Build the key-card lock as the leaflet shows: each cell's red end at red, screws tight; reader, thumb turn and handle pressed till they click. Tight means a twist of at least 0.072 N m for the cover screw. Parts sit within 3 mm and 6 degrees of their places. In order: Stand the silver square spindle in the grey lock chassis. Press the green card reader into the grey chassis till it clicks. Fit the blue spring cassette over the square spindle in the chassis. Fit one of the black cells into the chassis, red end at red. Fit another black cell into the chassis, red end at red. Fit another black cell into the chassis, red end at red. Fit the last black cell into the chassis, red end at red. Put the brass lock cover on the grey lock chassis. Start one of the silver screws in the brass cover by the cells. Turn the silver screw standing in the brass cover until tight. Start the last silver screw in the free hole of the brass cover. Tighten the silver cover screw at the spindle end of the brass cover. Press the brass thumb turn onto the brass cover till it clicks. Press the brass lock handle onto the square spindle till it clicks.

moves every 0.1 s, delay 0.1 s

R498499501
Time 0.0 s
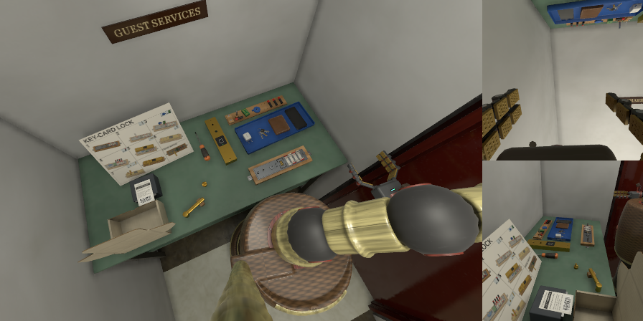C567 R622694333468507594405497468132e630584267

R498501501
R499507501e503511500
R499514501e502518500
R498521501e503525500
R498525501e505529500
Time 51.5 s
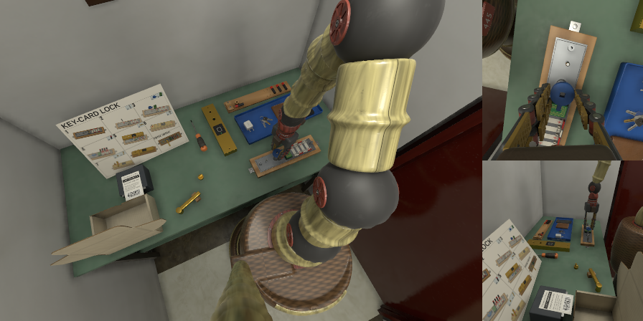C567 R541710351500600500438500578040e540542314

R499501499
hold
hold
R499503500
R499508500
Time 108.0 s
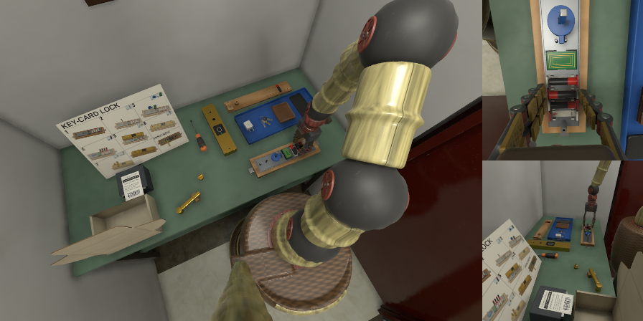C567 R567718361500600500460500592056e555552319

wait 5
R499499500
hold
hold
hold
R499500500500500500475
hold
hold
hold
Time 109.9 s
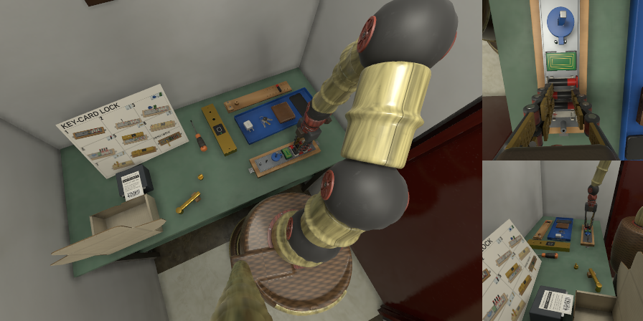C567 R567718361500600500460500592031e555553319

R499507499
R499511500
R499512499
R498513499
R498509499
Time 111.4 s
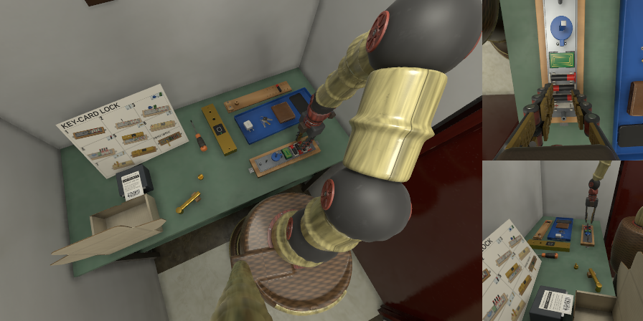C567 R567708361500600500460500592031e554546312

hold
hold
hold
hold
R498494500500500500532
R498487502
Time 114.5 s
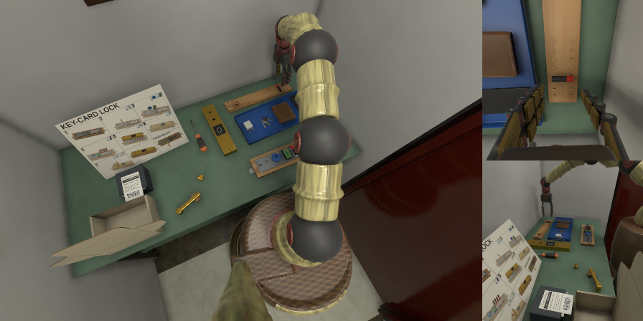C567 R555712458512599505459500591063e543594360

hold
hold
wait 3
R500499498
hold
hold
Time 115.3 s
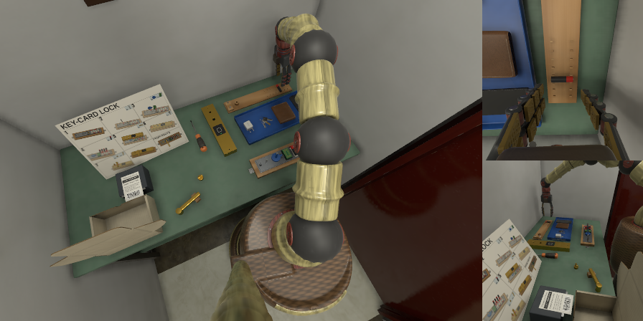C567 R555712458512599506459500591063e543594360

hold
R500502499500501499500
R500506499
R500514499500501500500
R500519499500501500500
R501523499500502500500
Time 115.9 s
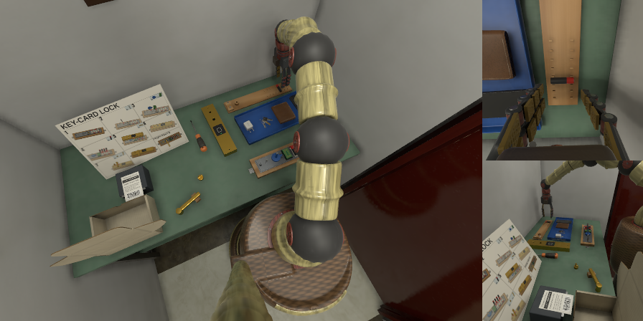C567 R555717458513599505460500592063e543597361

R501521500
R500518499
R499513498
R499507498
R499503498
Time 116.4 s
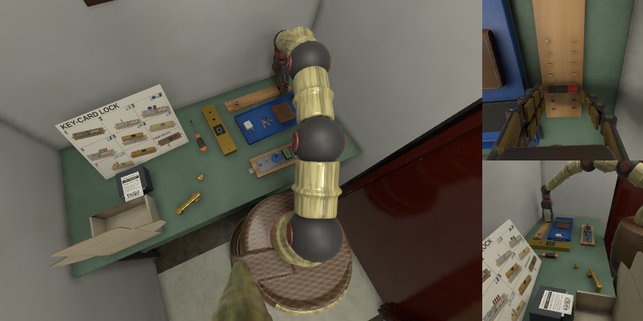C567 R556727458513599505461500592063e543604363

hold
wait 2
R500499499500500500482
hold
hold
R499498499
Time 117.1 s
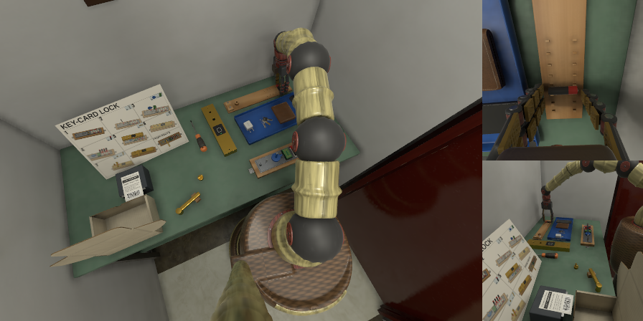C567 R556727458513599505461500592063e543605363

hold
hold
hold
hold
R499498499
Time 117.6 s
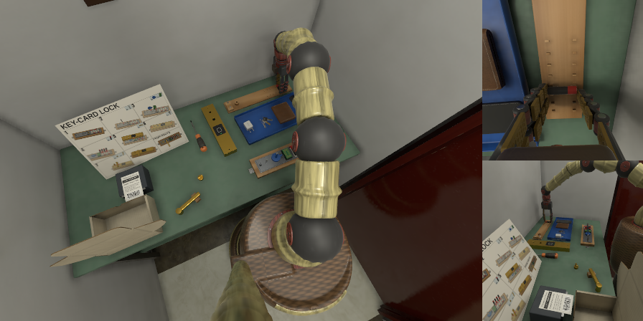C567 R556727458513599505461500592049e543604363

R499494499
R499488499
R499474498
R499464498
R499463498
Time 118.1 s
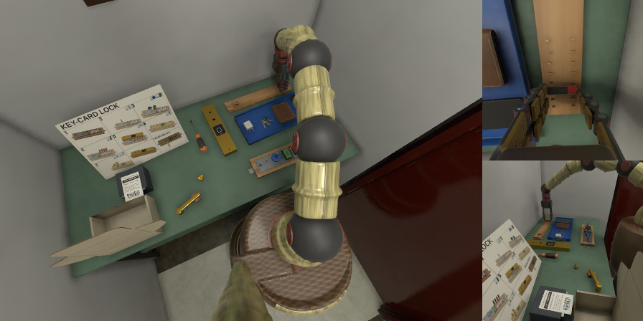C567 R556723458513599505461500592049e543601362

R499472498
R499485499
hold
hold
hold
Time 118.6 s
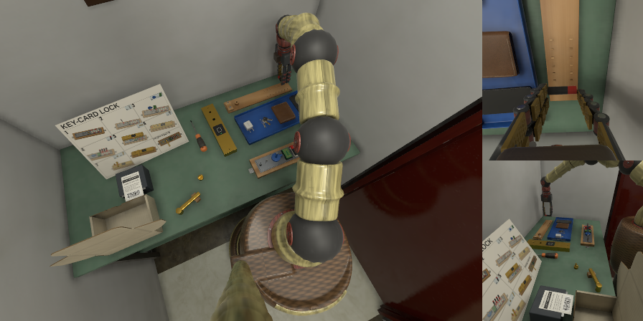C567 R556711458513599505461500592049e543594360

R499495498501502500500
R499491497501504500500
R500484496503508501500
R501480494504512502500
R502478489506515503500
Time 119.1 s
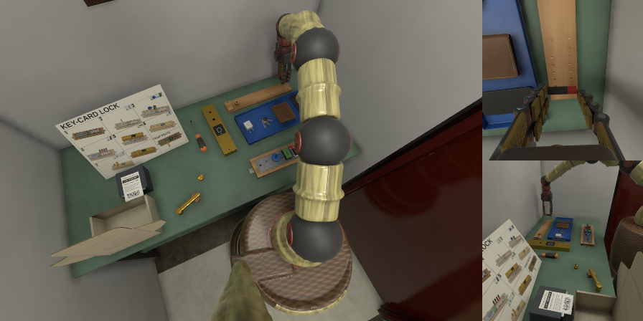C567 R556708457513599506467498594049e543591358

R503481483507516503500
R504486479509516504500
R504490478509516505500
R505494478509516505500
R505497479508516506500
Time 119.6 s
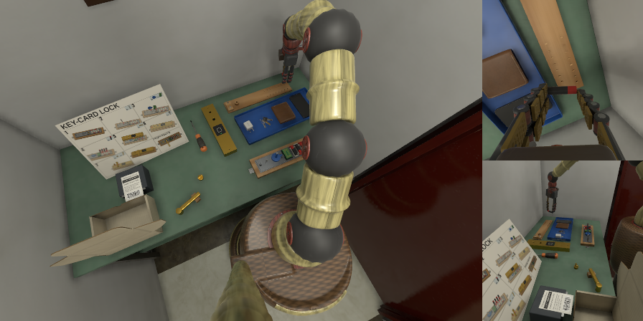C567 R557700451510598516492484598049e545575348

R505499479508516506500
R505500479507516506500
R504500478507517506500
R504500478506517507500
R504500479505517507500
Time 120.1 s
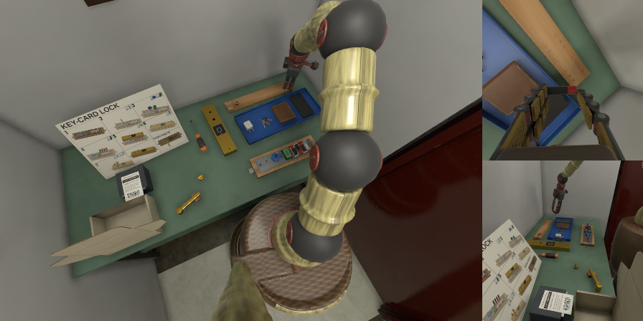C567 R560700439506595530527469591049e547565338

R505501479504517507500
R504501479503518507500
R504501478501518507500
R504500478500518506500
R505500478500518506500
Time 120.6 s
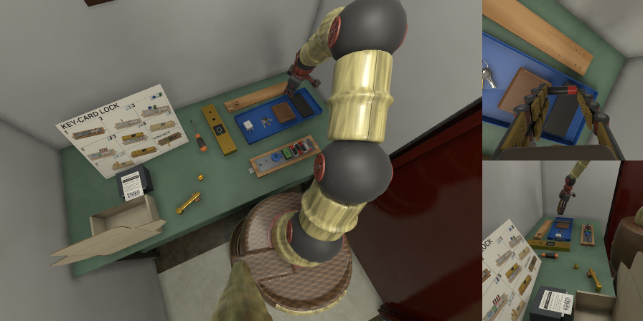C567 R563701429504593535558469575049e549560332

R505499479500518506500
R505500478500518506500
R504500478500519506500
R504500479500519506500
R504499479500518506500
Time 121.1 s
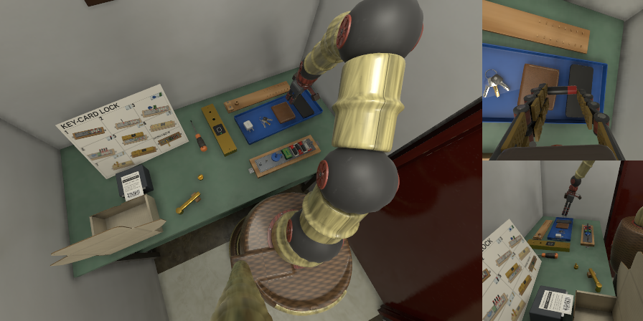C567 R566701418505594535583477551049e550556326

R504500479500518506500
R504500479500518506500
R504500478500518506500
R504500479499519506500
R504500478499519506500
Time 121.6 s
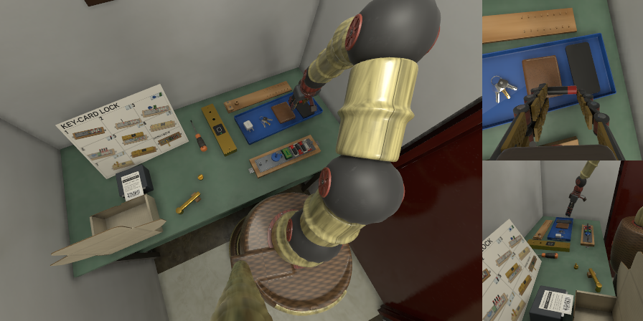C567 R568702408506594533597487521049e552553321

R504500479499518505500
R504500478499518505500
R504499479498518506500
R504499478498519506500
R504499478497519505500
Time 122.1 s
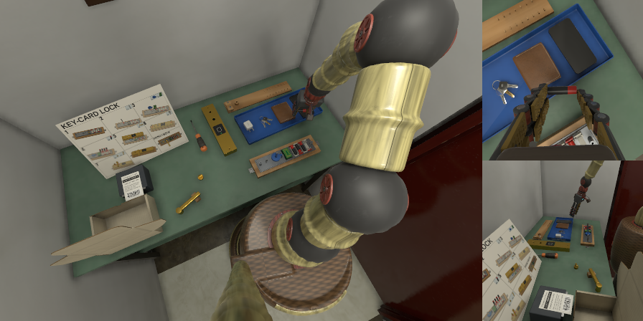C567 R571702397506595530599498487049e553550317

R504498478496518505500
R504498478494518505500
R504498478494518505500
R504498478494518504500
R504498478494517504500
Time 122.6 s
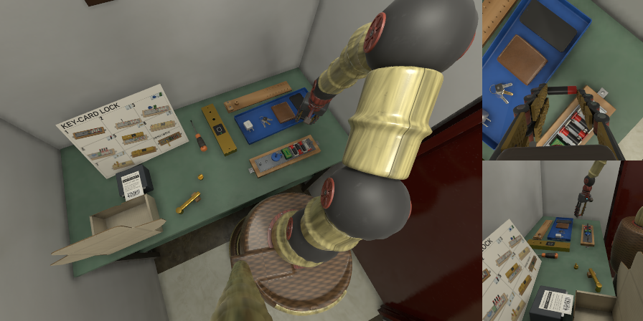C567 R574702386505598521589505455049e554548313

R504499477493517504500
R504500477493518504500
R504502477493518503500
R505504477494518503500
R504509478494517502500
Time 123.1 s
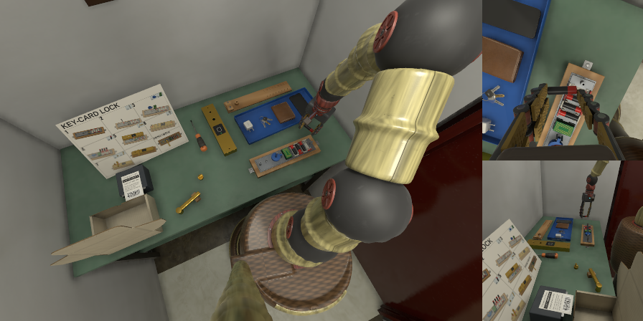C567 R576702374503600508569504428049e556546311

R503513481495516502500
R502515487497514501500
R502515492498512500500
R500514495499510500500
R499512497499508500500
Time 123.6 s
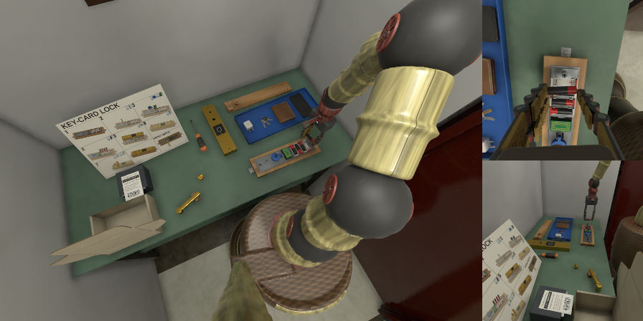C567 R578708366500600500547500412049e559549314

R499507499500505500500
R499504500
R499501500501501500500
hold
hold
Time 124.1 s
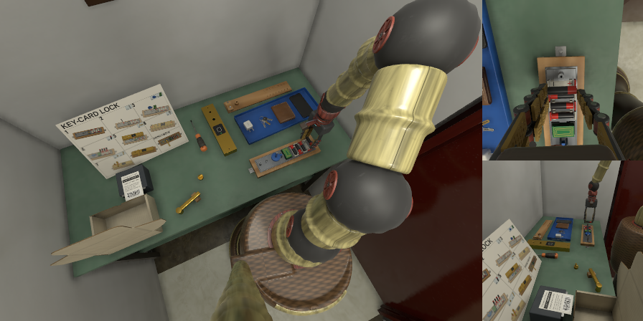C567 R578713365500600500539500408049e560552316

hold
hold
hold
R499500500
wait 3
R498503500
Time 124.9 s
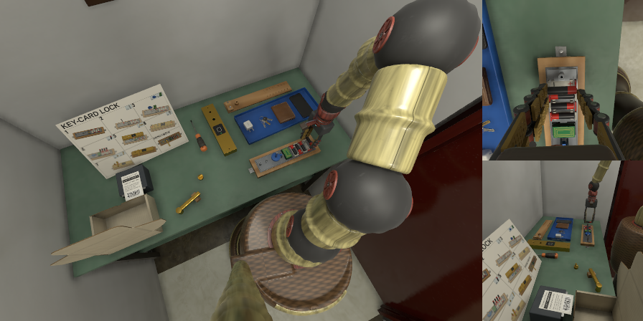C567 R578713365500600500539500408049e560552316

R498507500
R498513499
R499515500
R498514499
R498510499
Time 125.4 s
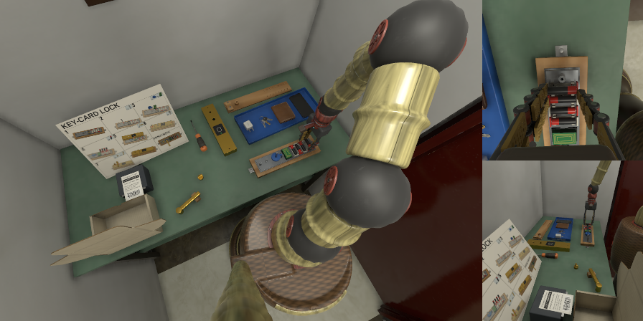C567 R578719365500600500539500408049e561555320

R499506500
R499503500
R499503499
hold
hold
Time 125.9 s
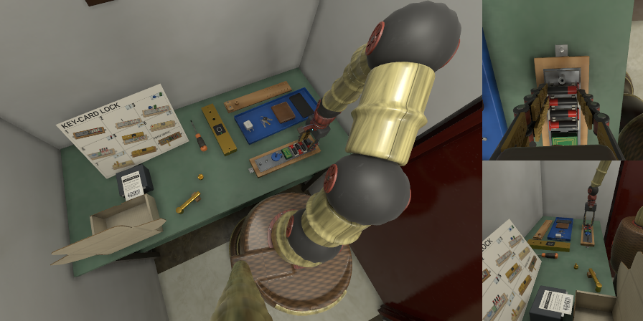C567 R578721366500600501539501408049e562557322

R499503499499500500510
R499502499499500500507
R499502499
hold
hold
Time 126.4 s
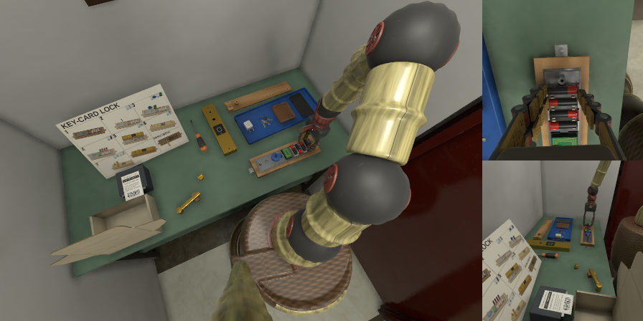C567 R578721365500600500539500408055e562557322

hold
R499499500
R499495500
R501491500
R505490502
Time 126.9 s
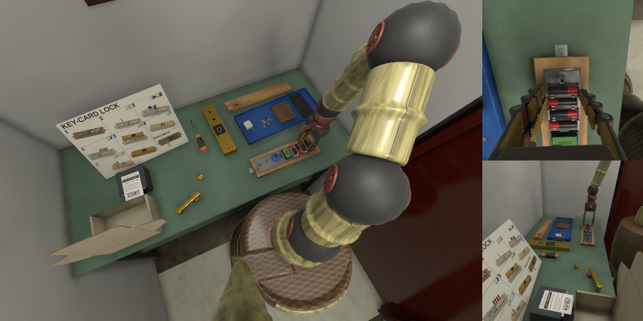C567 R578720365500600500539500408056e561557322

R507492503
R507495503
R504498501
hold
hold
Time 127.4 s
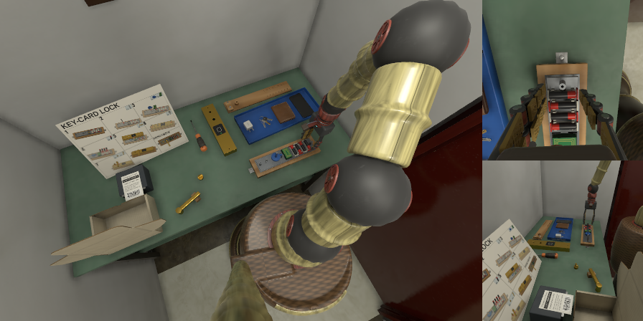C567 R581718367500600500539500408056e562555320

R499499499
hold
R499499500501500500475
hold
R499499499
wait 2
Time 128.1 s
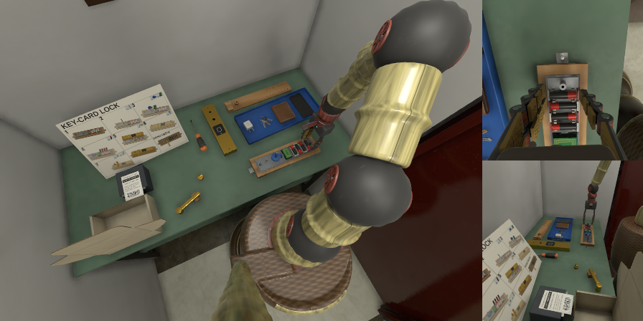C567 R581718367500600500539500408056e563555320

hold
hold
hold
hold
hold
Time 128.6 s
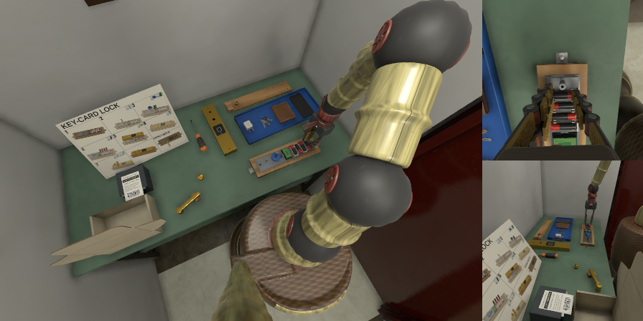C567 R581718367500600500539500408031e563555320

R499501499
R499503499
R499507499
R499511500
R499512499
R499513499
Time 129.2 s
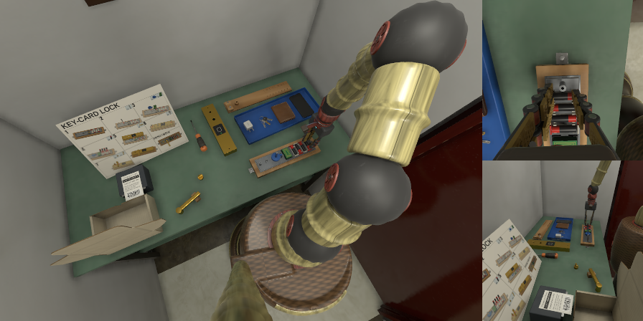C567 R581720367500600501539501408031e563557322

R499508499
R499501499
R498490499
R498474499
R498466499
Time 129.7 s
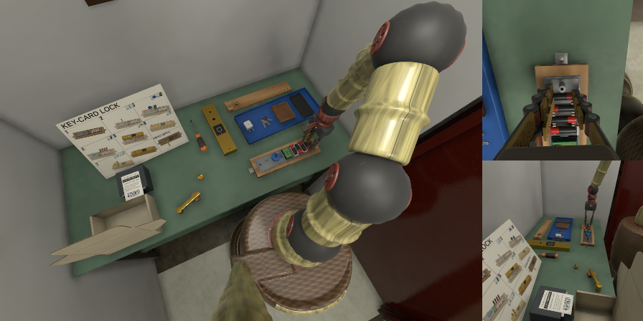C567 R581719366500600500539500408031e563556321

R498471498
R499483499
R499493500499500500500
hold
hold
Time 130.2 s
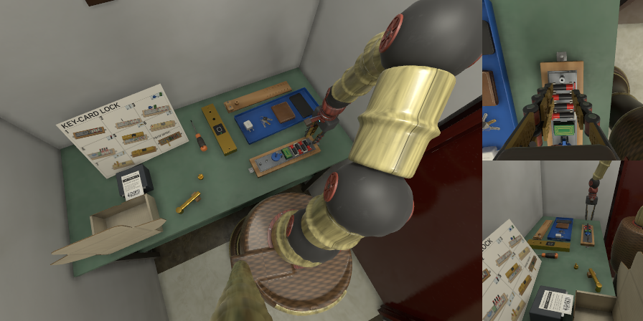C567 R581708367500600501539501408031e561549314

hold
R499494499500498500540
R497488499501496499540
R490479501502494499540
R480475503504491499540
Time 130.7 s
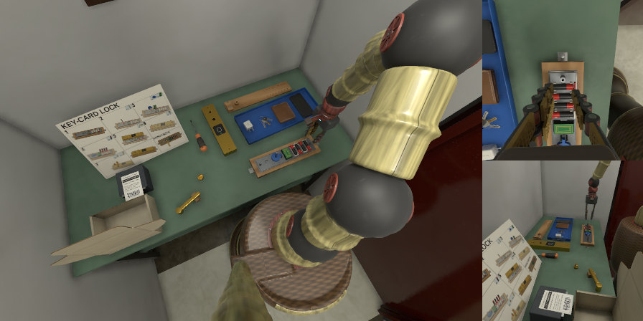C567 R581706367500600500542500409031e559548312

R468480507507487498540
R458492509508485497540
R455501510509484497540
R456505511509483498533
R456508511507483499500
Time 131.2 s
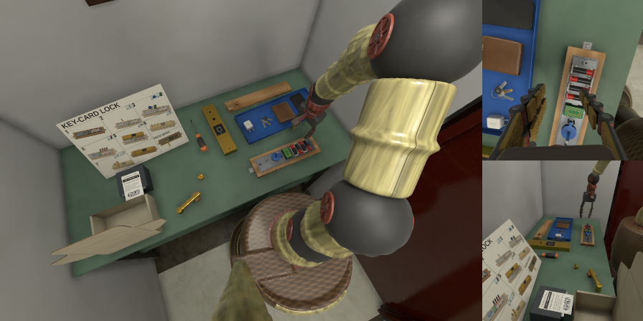C567 R564699371504599513561508422062e550543305

R454508511505482499500
R453507511503481499500
R453506510502481499500
R454505510501481499500
R454503510501481499500
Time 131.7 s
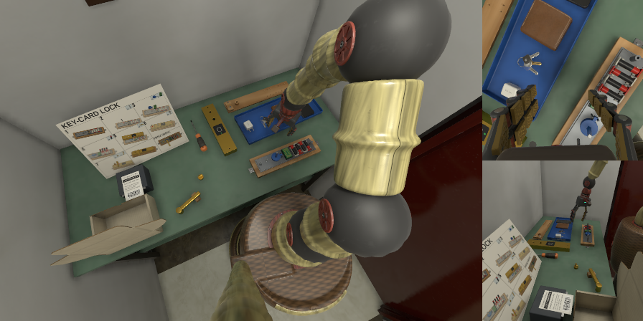C567 R541702377501598522584511447086e540545308

R454502510501481499500
R454501510502481499500
R454500510503481499500
R454498510503481499500
R453498510502481499500
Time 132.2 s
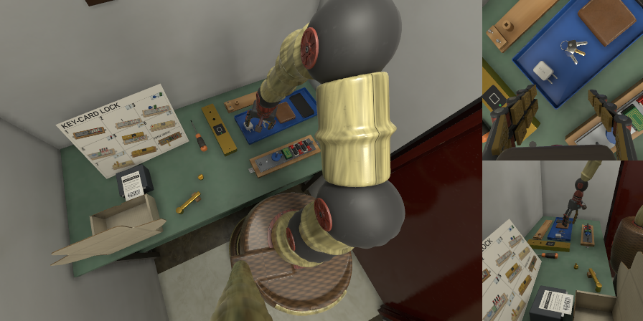C567 R518703383496597524597509478086e531547311

R453496510502481499500
R453495509500482498500
R454494509497482497500
R455494509493483496500
R458496509491485495500
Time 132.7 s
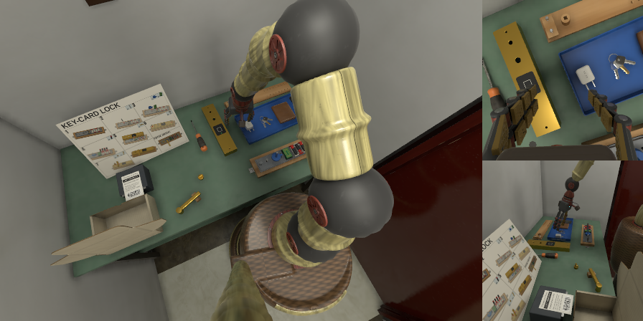C567 R495701388493597522599505512086e521550314

R461499508490487495500
R465504506490488496500
R471510505492490496500
R477516504494491497500
R485518502496492498500
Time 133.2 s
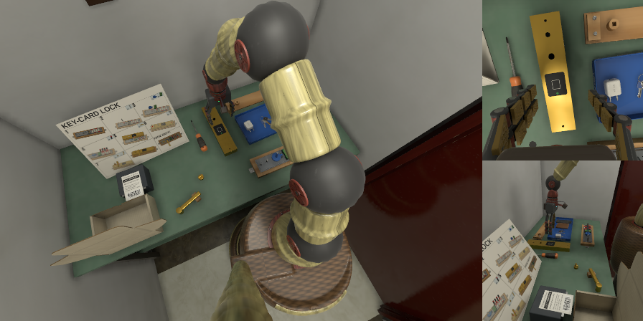C567 R476702392499600504594500534086e509558324

R492517500498494499500
R497512499500497500500
R499508499500498501500
hold
hold
